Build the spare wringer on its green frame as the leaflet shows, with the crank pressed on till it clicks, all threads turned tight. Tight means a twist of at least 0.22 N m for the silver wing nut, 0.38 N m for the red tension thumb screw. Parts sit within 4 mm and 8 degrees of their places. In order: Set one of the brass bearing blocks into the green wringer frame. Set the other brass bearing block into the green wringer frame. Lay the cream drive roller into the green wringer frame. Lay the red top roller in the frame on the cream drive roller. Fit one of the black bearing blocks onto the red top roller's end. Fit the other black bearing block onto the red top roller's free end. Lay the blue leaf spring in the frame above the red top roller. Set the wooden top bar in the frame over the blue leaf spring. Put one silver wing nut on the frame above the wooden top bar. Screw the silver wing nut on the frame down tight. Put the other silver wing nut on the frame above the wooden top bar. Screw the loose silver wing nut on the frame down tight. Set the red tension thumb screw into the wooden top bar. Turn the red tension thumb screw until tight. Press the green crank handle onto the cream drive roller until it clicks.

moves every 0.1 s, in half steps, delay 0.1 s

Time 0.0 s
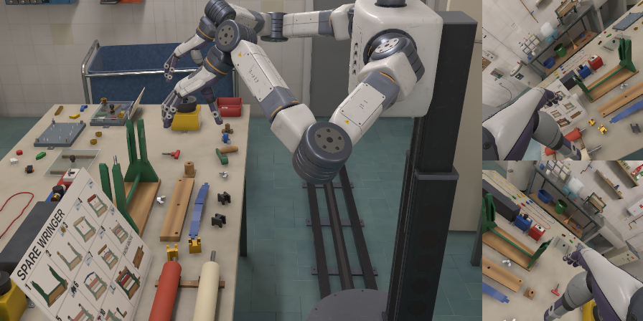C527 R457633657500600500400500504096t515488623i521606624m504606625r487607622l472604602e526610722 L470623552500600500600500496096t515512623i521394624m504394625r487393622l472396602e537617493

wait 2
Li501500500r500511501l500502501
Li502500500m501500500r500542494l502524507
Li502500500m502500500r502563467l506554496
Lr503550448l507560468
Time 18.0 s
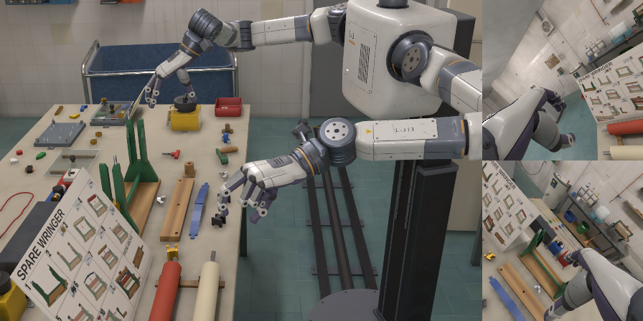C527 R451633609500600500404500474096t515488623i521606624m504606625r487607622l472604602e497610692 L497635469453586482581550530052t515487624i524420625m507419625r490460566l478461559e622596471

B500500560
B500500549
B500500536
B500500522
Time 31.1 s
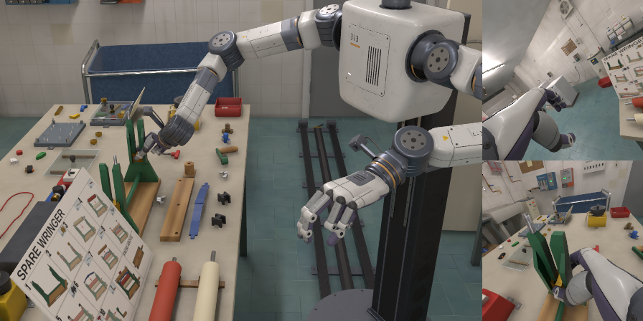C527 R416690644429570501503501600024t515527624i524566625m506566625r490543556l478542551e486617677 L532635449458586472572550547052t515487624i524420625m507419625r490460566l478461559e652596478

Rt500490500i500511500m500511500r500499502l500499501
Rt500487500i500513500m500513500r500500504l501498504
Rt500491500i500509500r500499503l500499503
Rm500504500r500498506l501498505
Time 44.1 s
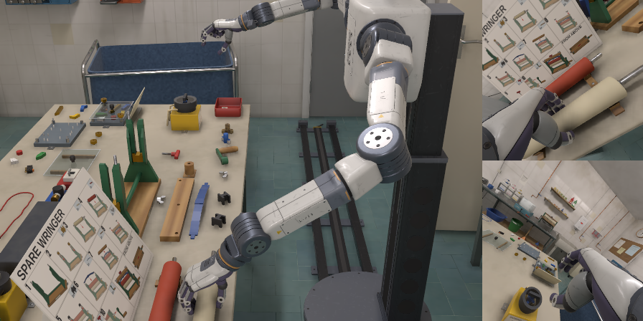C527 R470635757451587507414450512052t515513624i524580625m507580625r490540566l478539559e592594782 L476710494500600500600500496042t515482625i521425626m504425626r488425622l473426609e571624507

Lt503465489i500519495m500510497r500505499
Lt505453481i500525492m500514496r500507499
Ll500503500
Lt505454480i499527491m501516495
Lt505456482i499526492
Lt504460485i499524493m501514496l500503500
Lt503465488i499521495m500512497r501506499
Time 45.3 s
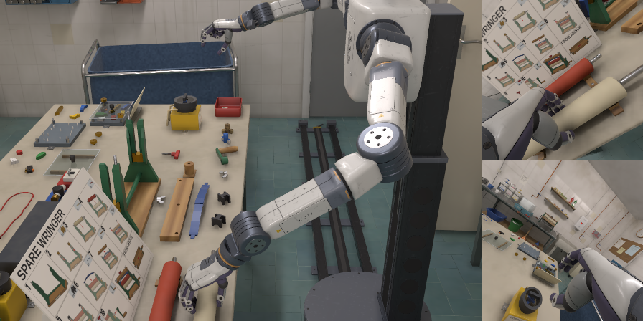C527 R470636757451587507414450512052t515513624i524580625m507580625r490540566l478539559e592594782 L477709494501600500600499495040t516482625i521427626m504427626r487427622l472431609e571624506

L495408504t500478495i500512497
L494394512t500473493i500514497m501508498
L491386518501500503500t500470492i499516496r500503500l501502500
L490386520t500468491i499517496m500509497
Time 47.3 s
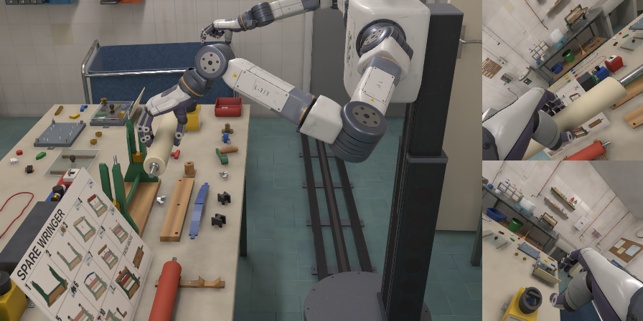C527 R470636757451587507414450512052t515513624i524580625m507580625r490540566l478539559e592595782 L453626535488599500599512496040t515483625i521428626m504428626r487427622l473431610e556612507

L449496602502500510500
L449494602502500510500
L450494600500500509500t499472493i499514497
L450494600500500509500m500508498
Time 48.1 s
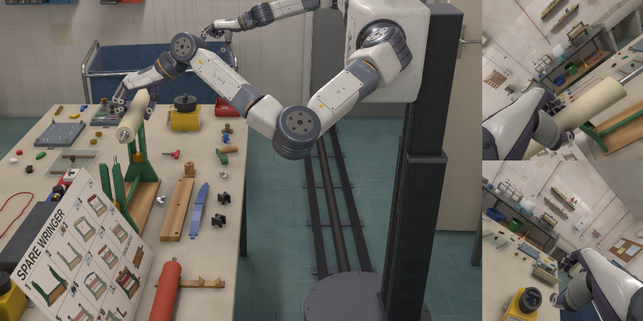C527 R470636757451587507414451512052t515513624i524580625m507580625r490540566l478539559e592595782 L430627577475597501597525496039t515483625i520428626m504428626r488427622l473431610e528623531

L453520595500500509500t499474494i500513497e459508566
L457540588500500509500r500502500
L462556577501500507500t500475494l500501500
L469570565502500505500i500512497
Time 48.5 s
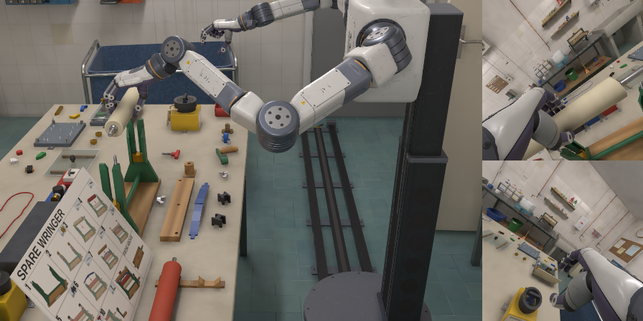C527 R470636757451587507414450512052t515513624i524580625m507580625r490540566l478539559e592594782 L420632594470595501595530496040t515483625i521428626m504428626r488427622l473431609e519625545

L475570552502500505500
L484558539500500504500
L491538527500500504500
L496514512
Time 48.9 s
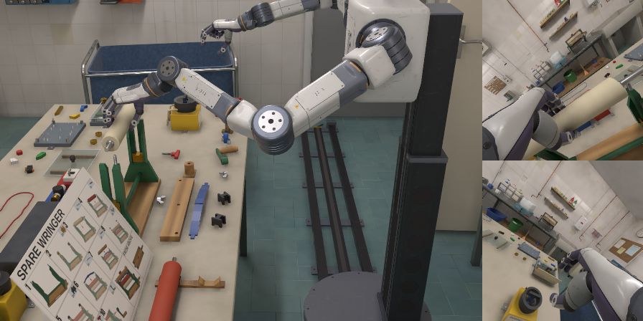C527 R470636757451587507414451512052t515513624i524580625m507580625r490540566l478539559e592594782 L414648606467594501594533496040t515483625i521428626m504428626r488427622l473431609e517632555

hold
hold
hold
hold
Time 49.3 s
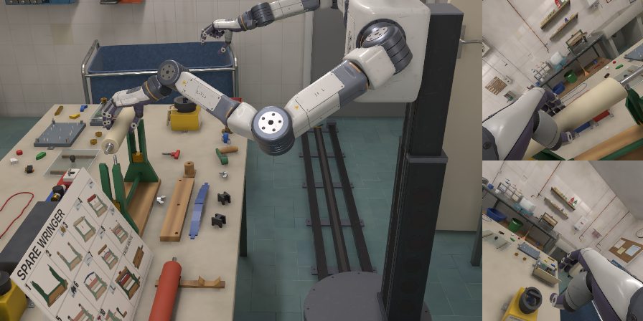C527 R470636757451587507414450512052t515513624i524580625m507580625r490540566l478539559e592594782 L413649607466594501594534496040t515483625i521428626m504428626r488427622l473431609e517633557

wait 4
L504492500
hold
hold
hold
L501502498503504499500
L499514497505508498500
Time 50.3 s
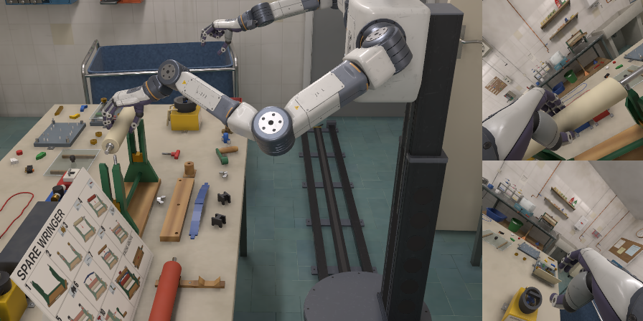C527 R470636757451587507414450512052t515513624i524580625m507580625r490540566l478539559e592594782 L414649607466594501594534496040t515483625i521428626m504428626r488427622l473431609e518633556

L500526496
L503532499
L504534502
L504534502
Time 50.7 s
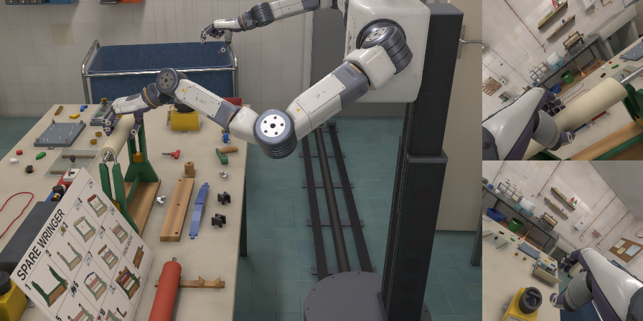C527 R470636757451587507414450512052t515513624i524580625m507580625r490540566l478539559e592594782 L413654606467594505594533494040t515483625i521428626m504428626r488427622l473431609e519635556

L503536499
L504544500e508514502
L502552501e509514505
L502562501e510518507
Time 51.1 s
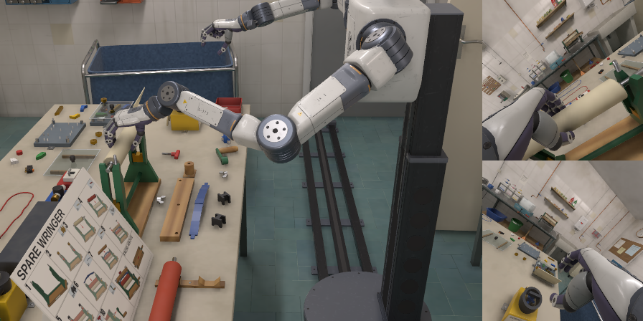C527 R470636757451587507414450512052t515513624i524580625m507580625r490540566l478539559e592594782 L413664606467594505594533494040t515483625i521428626m504428626r488427622l473431609e521639556

L502570501t501473494i500512497r500503499
L502568501
L503556499
L503544499
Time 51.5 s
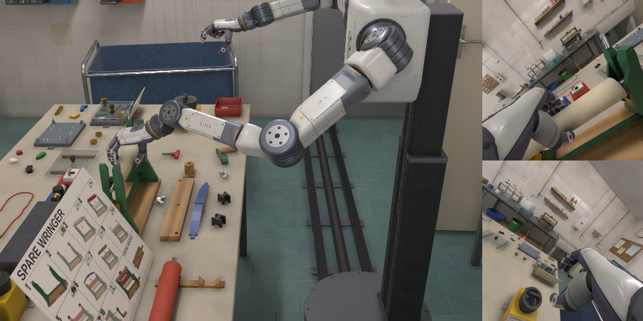C527 R470636757451587507414451512052t515513624i524580625m507580625r490540566l478539559e592594782 L413676606467594504594533494040t515483625i521428626m504428626r488428622l473431609e523643559

L502530501t500472493r500502500
L502518501
L502506501
hold
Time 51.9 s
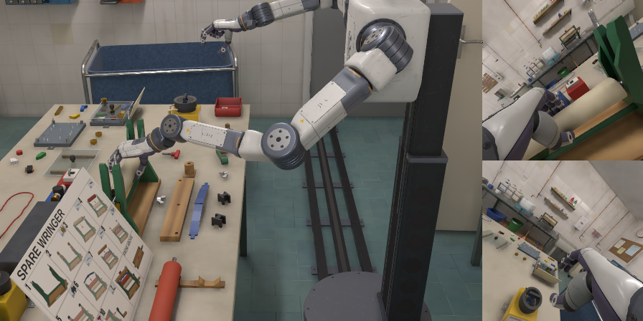C527 R470636757451587507414450512052t515513624i524580625m507580625r490540566l478539559e592594782 L413686606467594505594533494039t515483625i521428626m504428626r488428622l473432609e524646561

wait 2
L501502498t500479496i500510498m501505499
Lt500493499i500503499m500502499r500501500
Lt500501500i500499500m500499500r500499500l500499500
Lt500503500i500497500m500497500r500497500l500496500
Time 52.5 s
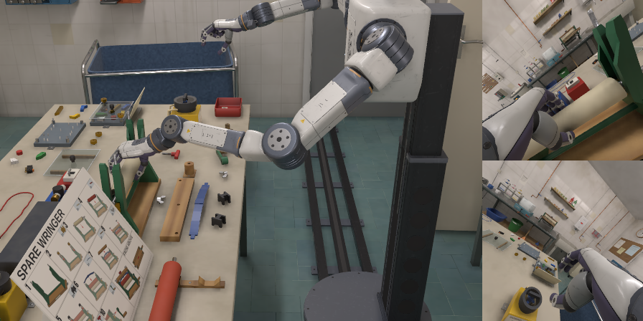C527 R470635757451587507414450512052t515513624i524580625m507580625r490540566l478539559e592594782 L414687606467594505594533494041t516484625i521428625m504428626r488428622l473431609e525646561

Lt500505500i500495500m500495500r500494500l500494500
L500502500t500512500i500486500m500486500r500486500l500483501
Lt500508500i500488500m500488500l500486501
Lt500504500i500493500r500493500
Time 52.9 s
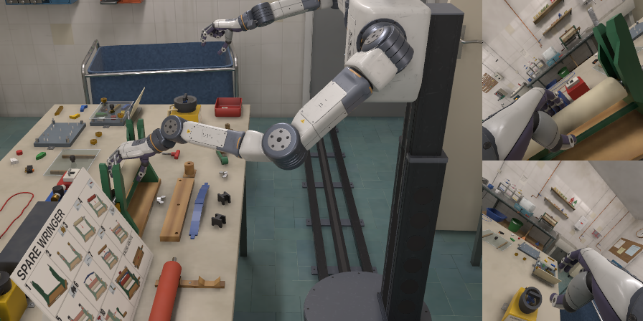C527 R470636757451587507414450512052t515513624i524580625m507580625r490540566l478539559e592594782 L414687606467594505594533494054t516490625i521421626m504421626r488420622l473422610e525646561

Lt500499500m500498500l500496499
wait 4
L499502502
hold
L498502499
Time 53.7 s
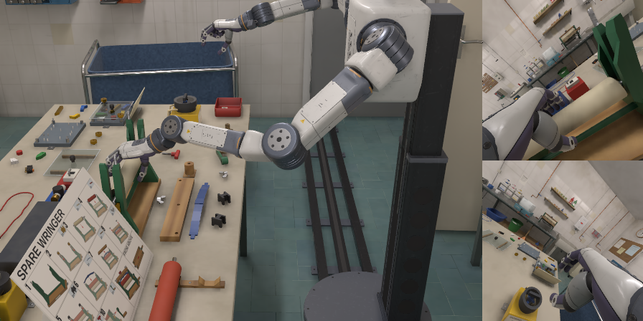C527 R470635757451587507414450512052t515513624i524580625m507580625r490540566l478539559e592594782 L414687606467594505594533494064t515493625i521414626m504413626r488413622l473411609e524646561

hold
hold
L500500500
L500488500t500501500i500499500m500499500r500498500l500499500
L500464500
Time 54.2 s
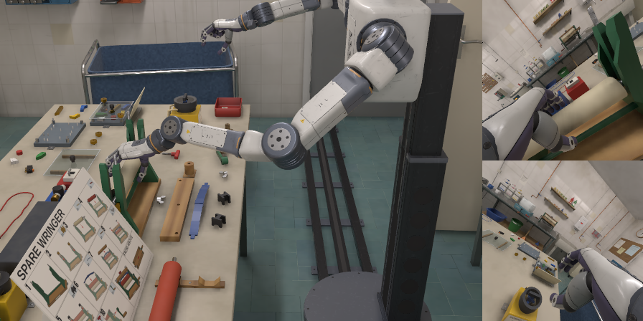C527 R470635757451587507414450512052t515513624i524580625m507580625r490540566l478539559e592594782 L413687606467594505594533494064t515493625i521414626m504413626r488413622l473411609e524646561

L510444494
L526438484
L551452468e525494434
L574474448499500497500
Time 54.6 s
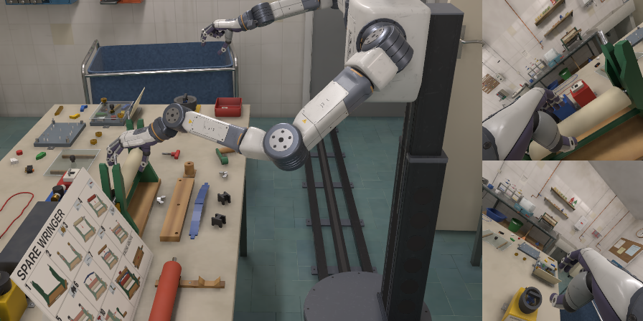C527 R470636757451587507414450512052t515513624i524580625m507580625r490540566l478539559e592594782 L417676604467594505594533494066t515494625i521413626m504412626r488411622l473410609e525644557

L583496431
L576500418
L563502409499500497500
L549500402
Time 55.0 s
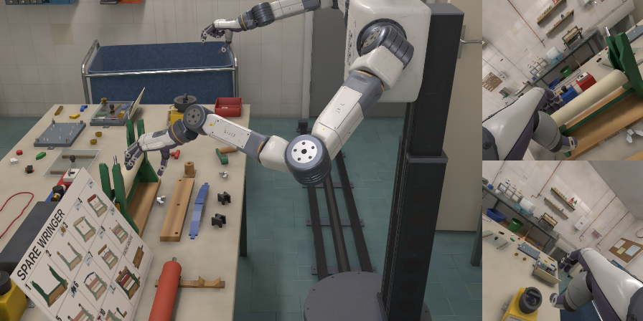C527 R470635757451587507414450512052t515513624i524580625m507580625r490540566l478539559e592594782 L433674590468595504594533494066t515494625i521413626m504412626r488411622l473410609e537644539

L540502397500500496500
L538500393
L536500392499498497500e555450429
L538500393
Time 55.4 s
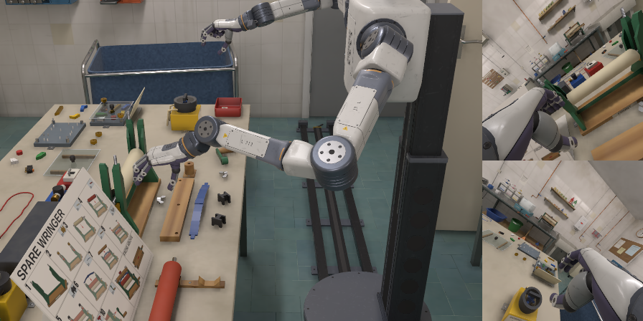C527 R470635757451587507414450512052t515513624i524580625m507580625r490540566l478539559e592594782 L442674568470595504595531494066t515494625i521413626m504412626r488411622l473410609e549638523

L538500393499500497500
L537500395499500497500
L536500392499498497500
L535500394
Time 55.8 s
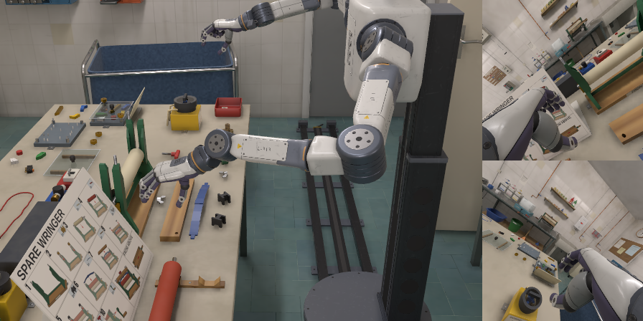C527 R470635757451587507414450512052t515513624i524580625m507580625r490540566l478539559e592594782 L449674546471596503595529494066t515494625i521413626m504412626r488411622l473410609e561627511

L537500391499500497500
L538500393499500497500
L535504394499498497500
L530510394500498496500
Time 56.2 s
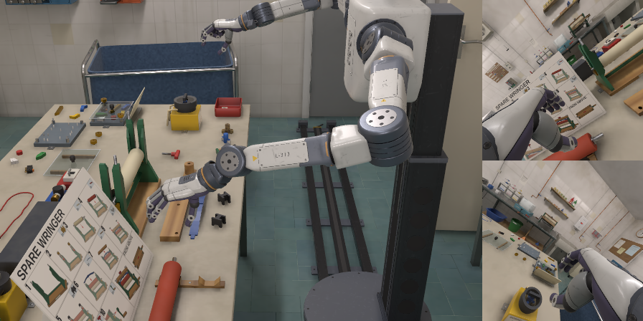C527 R470635757451587507414450512052t515513624i524580625m507580625r490540566l478539559e592594782 L457675524472596502596528495066t515494625i521413626m504412626r488411622l473410609e570613503

L516524396
L498544404
L480564417498500499500
L465572437498500499500
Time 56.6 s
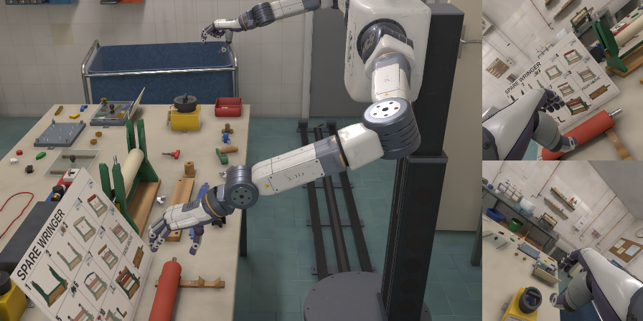C527 R471635757451587507414450512052t515513624i524580625m507580625r490540566l478539559e592594782 L460681504474596502596526496066t515494625i521413626m504412626r488411622l473410609e572609502

L464568456
L473554475
L483532485
hold
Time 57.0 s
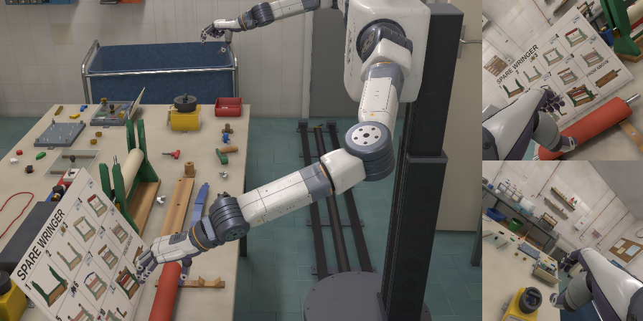C527 R470636757451587507414450512052t515513624i524580625m507580625r490540566l478539559e592594782 L454693495474597502597526495066t515494625i521413626m504412626r488411622l473410609e564624508

L498502499
hold
hold
hold
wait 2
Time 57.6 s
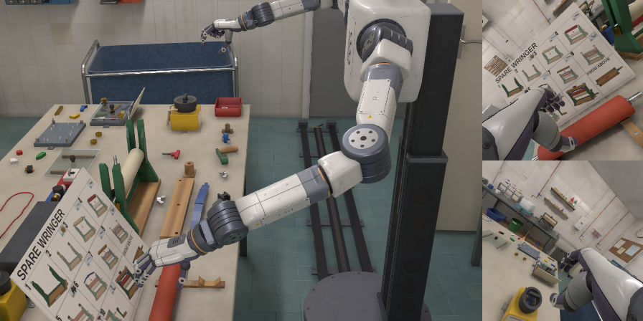C527 R470635757451587507414450512052t515513624i524580625m507580625r490540566l478539559e592594782 L453694495474597501596526495066t515494625i521413626m504412626r488411622l473410609e563626510

L501518503
L501536503
L498548504
L498548499
L499546502
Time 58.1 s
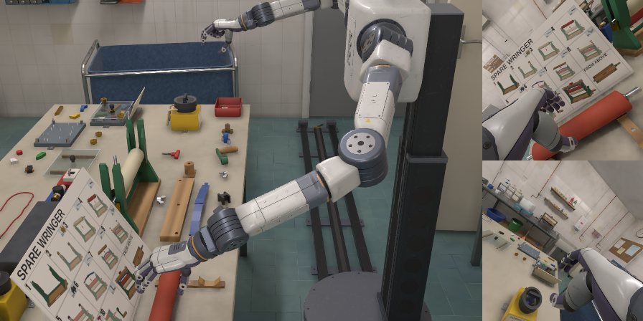C527 R470635757451587507414450512052t515513624i524580625m507580625r490540566l478539559e592594782 L453700495474597502596526495066t515494625i521413626m504412626r488411622l473410609e561630512

L502540501
L500532500
L500528500
L500516500
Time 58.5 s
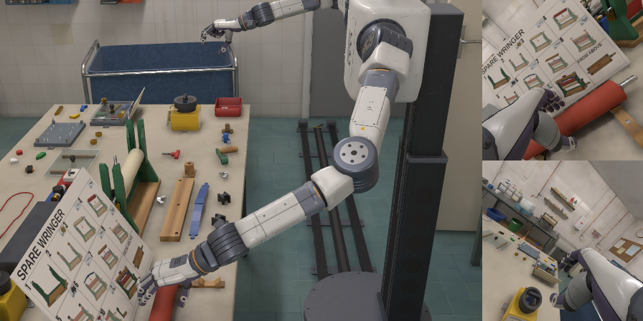C527 R470635757451587507414450512052t515513624i524580625m507580625r490540566l478539559e592594782 L453708495474597502596526495066t515494625i521413626m504412626r488411622l473410609e559637517

L500506500
hold
hold
Lt500496500i500505500m500506500r500505500l500505500
Lt500490500i500511500m500512500r500511500l500511500
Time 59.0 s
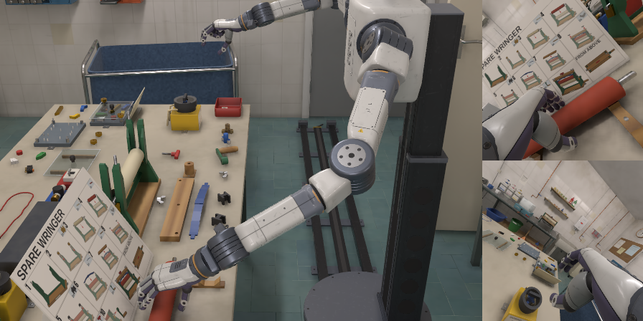C527 R470635757451587507414450512052t515513624i524580625m507580625r490540566l478539559e592594782 L453711495474597501596526495066t515494625i521413626m504412626r488411622l473410609e558638518

Li500511500m500512500r500511500l500511500
Lt499491500i500511500m500512500r500512500l500511500
Lt499491500i500506500m500506500r500506500l500505500
Lt500502499i500501499m500501499r500507500l500506500
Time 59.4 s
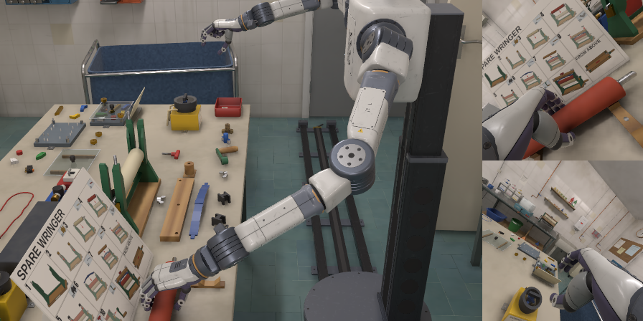C527 R470635757451587507414450512052t515513624i524580625m507580625r490540566l478539559e592594782 L453711495474597501596526495044t515484625i521424626m504425626r488424622l473423609e558638518

Lt501484497i500509498m500505498r500503499
Lt503466489i499519495m500510496r500506498
Lt505454482i499525492m500514495r500508498
Lt505456482r500507498l500503500
L503498499501498498500t505454481i499528491m501517495
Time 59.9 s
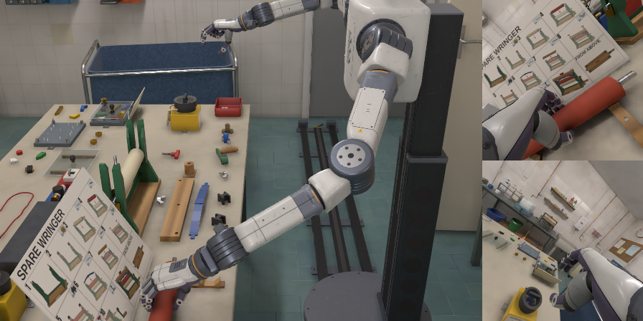C527 R470636757451587507414450512052t515513624i524580625m507580625r490540566l478539559e592594782 L453711495474597501596526495039t515481624i521427625m504426625r487426622l473428609e558638518

Lt505457482i499527492
Lt504460485i500525493m501515496r501506499
Lt503465488i500521494m500513496r501505499
L501486498t502472492i500518496m500511497r501504499
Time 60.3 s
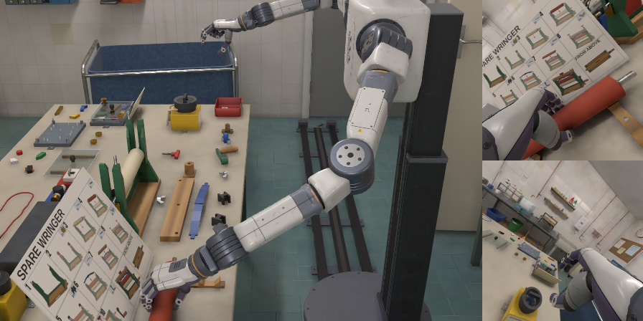C527 R470636757451587507414450512052t515513624i524580625m507580625r490540566l478539559e592594782 L453711495475597501597525495038t515481624i521427625m504427625r487426621l473429609e558638518

L501464498t502476494i499516497m500510498
L500438500t502477495i499514497m501509498r500503500e519450463
L499416502t501478495i499512497m501507498e520436457
L498398508t500480496i500510498m500506498r500501500e520426457
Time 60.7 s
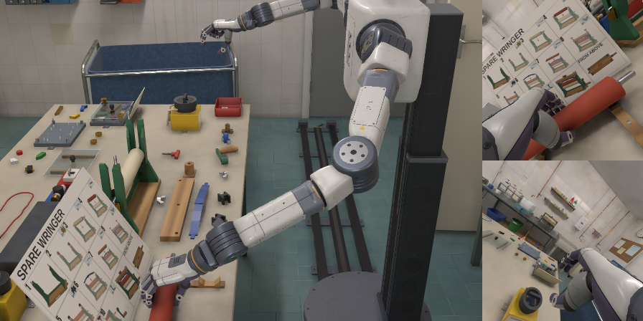C527 R470636757451587507414451512052t515513624i524580625m507580625r490540566l478539559e591595782 L453706495475597501597525495040t516483625i521428626m504428626r488428621l473431609e560633514

L496386516t500479496r500502500e519426460
L494382520t500473493i500513497m500507498l500502500e516424465
L495384522501500498500t501470492i499514496m501508497r500503499e511436474
L493382521t501469492e515442481
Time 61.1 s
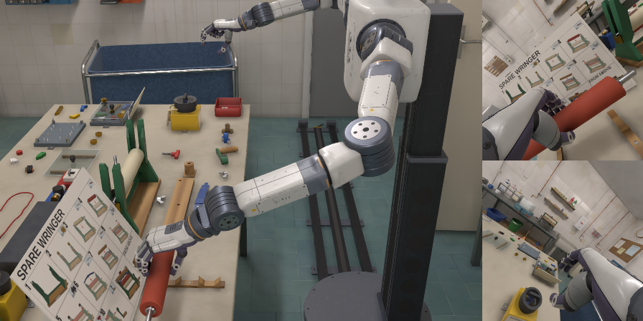C527 R470635757451587507414450512052t515513624i524580625m507580625r490540566l478539559e592594782 L452688497475597501597525496040t516484625i521428625m504428626r488428622l473431609e564619507

L493382521i499515496e510450485
L493382521t501468491m500508498l500502500
L492378523501500498500r500502500
L494382524t500468491
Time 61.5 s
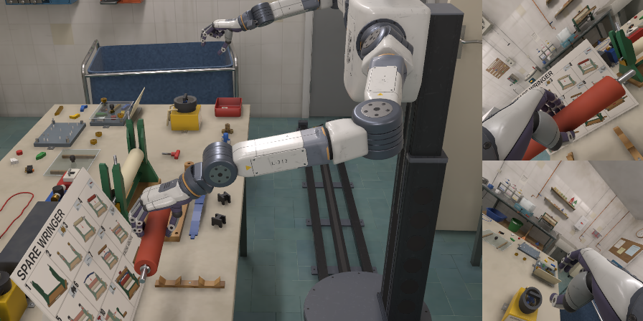C527 R470635757451587507414450512052t515513624i524580625m507580625r490540566l478539559e592594782 L450662502476597501597524496039t516483625i521428625m504429625r488428621l473432610e566608503

L494382524t500470492l500500499
L491386531498500499500
L485396546499500497500t500472493i500514497l501501500
L476416571500500496500t499473493
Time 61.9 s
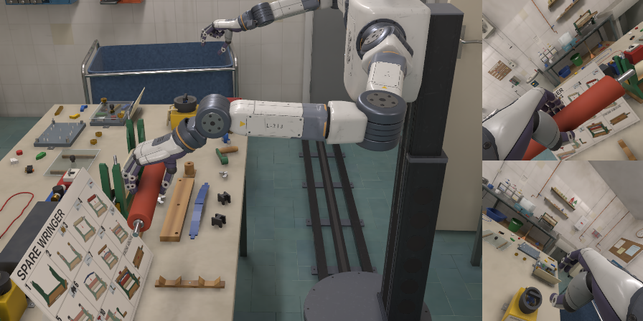C527 R470635757451587507414450512052t515513624i524580625m507580625r490540566l478539559e591594782 L449639507477597501597523496039t516483625i520428625m504428626r487428622l473432609e565604503

L471444591501500494500i500513497m501507498l500501500
L465468606499502493500t499474494
L462486611499500493500e431510534
L463494609499500493500
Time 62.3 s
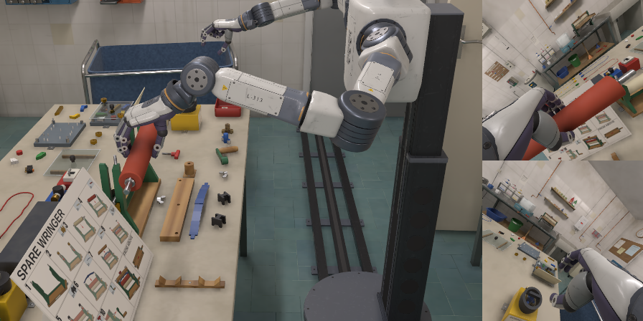C527 R470635757451587507414450512052t515513624i524580625m507580625r490540566l478539559e592594782 L443627524481598501598519496040t515483625i521428625m504428626r487428622l473432609e553607507

L465494610499500493500t499475494i500512497m500507498
L465494610499500493500
L465494610499500493500t499474494
L463494609499502493500t500473493i500513497
